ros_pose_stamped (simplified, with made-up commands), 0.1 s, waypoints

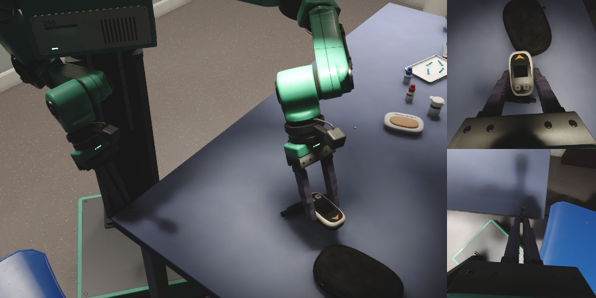R 332 4 7, 36 29 -88, 63 -77 0, 5. L 504 368 76, 41 16 -90, 36 -93 -1, 45. Camera 1014 68 706, -74 17 -65, 22 97 -1
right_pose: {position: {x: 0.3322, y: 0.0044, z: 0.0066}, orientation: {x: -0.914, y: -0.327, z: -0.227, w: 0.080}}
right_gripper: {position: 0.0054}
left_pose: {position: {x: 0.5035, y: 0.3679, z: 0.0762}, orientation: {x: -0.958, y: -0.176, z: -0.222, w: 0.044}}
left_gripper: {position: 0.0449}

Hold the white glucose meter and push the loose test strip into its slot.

right_pose: {position: {x: 0.3346, y: 0.0058, z: 0.0106}, orientation: {x: -0.914, y: -0.327, z: -0.226, w: 0.080}}
right_gripper: {position: 0.0046}
left_pose: {position: {x: 0.4826, y: 0.3213, z: 0.0762}, orientation: {x: -0.974, y: -0.033, z: -0.224, w: 0.009}}
left_gripper: {position: 0.0391}
